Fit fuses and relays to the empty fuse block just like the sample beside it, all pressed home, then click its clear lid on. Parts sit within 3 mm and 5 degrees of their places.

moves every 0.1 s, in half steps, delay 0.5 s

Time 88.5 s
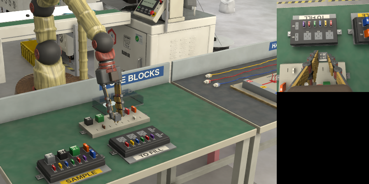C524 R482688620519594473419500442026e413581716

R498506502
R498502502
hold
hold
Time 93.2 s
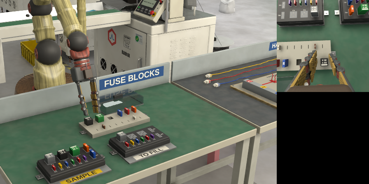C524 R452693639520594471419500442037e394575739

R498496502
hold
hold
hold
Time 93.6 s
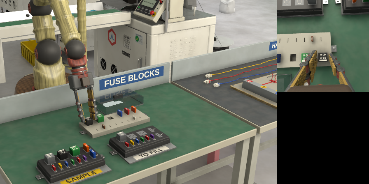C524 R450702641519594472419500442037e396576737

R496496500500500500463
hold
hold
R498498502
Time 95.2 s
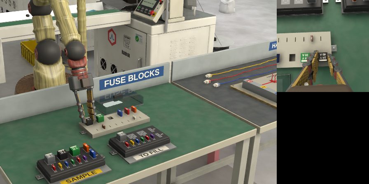C524 R450702641519594472419500442027e396576737

R549434468
R577450448
R594470436
R600482434
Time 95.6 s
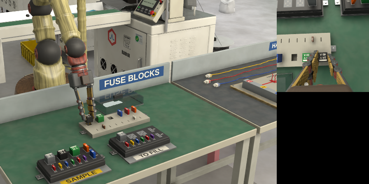C524 R451696640519594472419500442026e394575739

R600490436
R598494438
R598502436
R592510438
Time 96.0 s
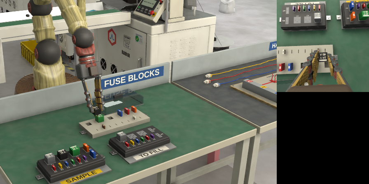C524 R464686631518594473419499442026e401574731

R570528452
R545538470
R519534488
R504518498
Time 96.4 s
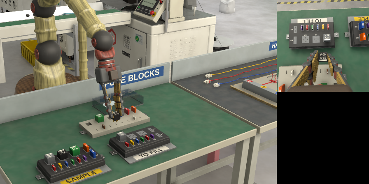C524 R485686618518595473418499442026e414580716

R496508502
hold
hold
R498498502
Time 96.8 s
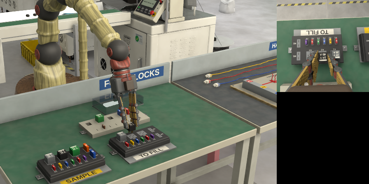C524 R496693610519594473419499442026e422586707

hold
hold
hold
R498502500
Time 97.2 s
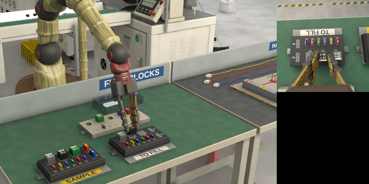C524 R496694610519594472419500442026e422587707

R498508500
R498516500
R498518502
R498524502
R498532502
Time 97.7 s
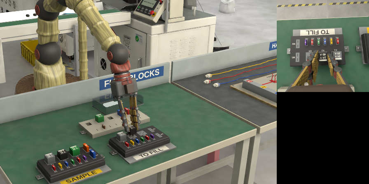C524 R496695610519594472419500442026e423587707

R498540500
R498546500
R498542500
R498538502
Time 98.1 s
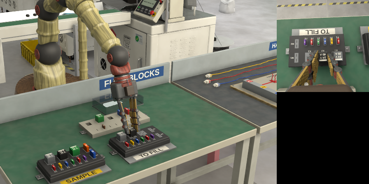C524 R496697610520594472419500442026e423588706

R498520502
R498500502
R498496502
hold
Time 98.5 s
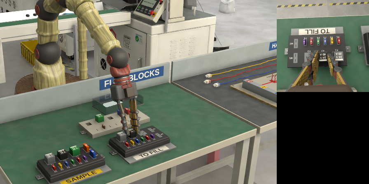C524 R496698610520594471419500442026e424589705

hold
R496496502500500500510
hold
hold
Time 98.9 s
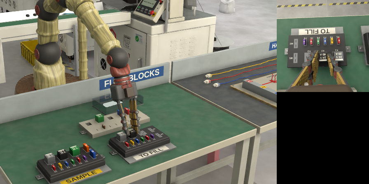C524 R496698610519594472419500442026e423588706

hold
R498494502
hold
R498490500
R498470500
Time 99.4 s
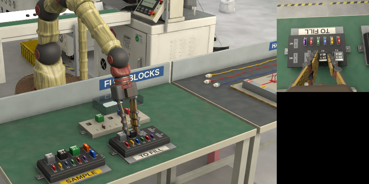C524 R496698610519594472419500442027e423588706

R494448503
R480444520
R463460539
R445480560
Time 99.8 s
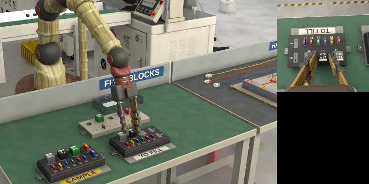C524 R496698610519594472419500442036e423588706

R432488570
R425496578
R423498578
R425502580
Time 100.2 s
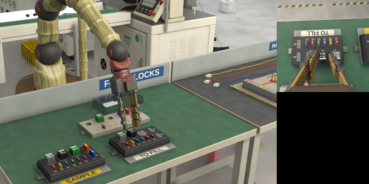C524 R494690613519594472419500442037e419583711

R425506578
R425514576
R430524572
R449538554
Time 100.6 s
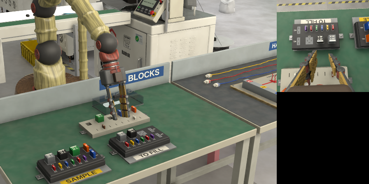C524 R481688627520594472419500442037e408576725

R469546531
R487550511
R496542504
R498524502
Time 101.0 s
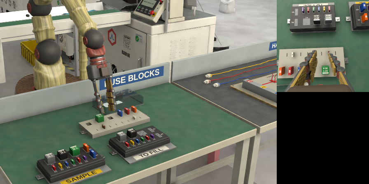C524 R466690642520594472419500442037e397573738

hold
hold
hold
hold
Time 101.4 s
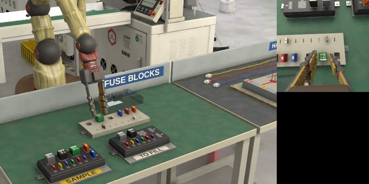C524 R461699648519594472419500442037e397575738

hold
hold
R498498500
hold
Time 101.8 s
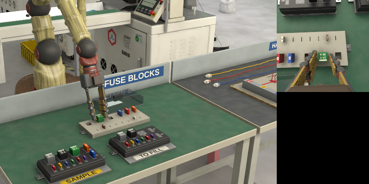C524 R461702648519594472419500442037e398575738

hold
R498496500
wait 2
R498496502500500500463
hold
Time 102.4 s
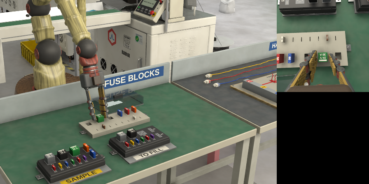C524 R461702648519594472419500442037e398575737

hold
hold
R498498500
hold
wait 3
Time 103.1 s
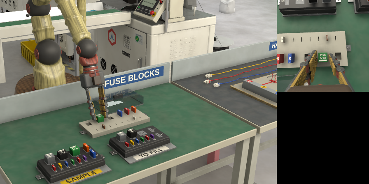C524 R461702648519594472419499442030e398575737

hold
hold
hold
hold
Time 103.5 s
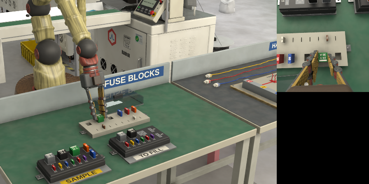C524 R461702648519594472419499442027e398575737

hold
R498482502
R498462500
R506438495
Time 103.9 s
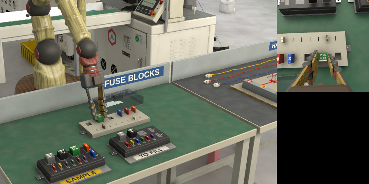C524 R461702648519594472419499442026e398575737

R519428488
R549434468
R575452448
R592472434
R596482432
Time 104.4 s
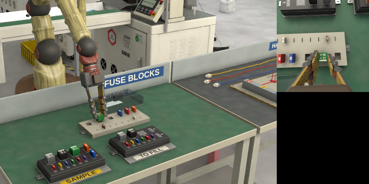C524 R461697648519594472419499442026e396574739

R596488434
R596492434
R596502434
R592512436
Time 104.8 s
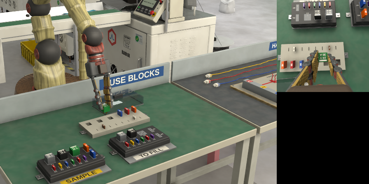C524 R472686640518594473419499442026e404573731

R570528452
R545538470
R517532487
R502518496
